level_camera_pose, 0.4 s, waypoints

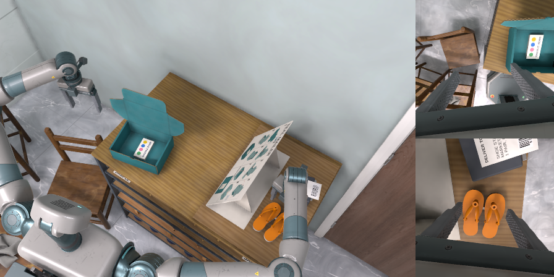R 308 1427 575, 1 100 1, 71 0 -70, 95. L -514 1276 959, 0 100 0, 98 0 -21, 110. Base. Camera 1544, 0 85 53, 100 0 0
R577857394501600501571500430095 L372819490500600500598500479110 B500500500

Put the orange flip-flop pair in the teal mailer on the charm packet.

R577875394500600500571500429095
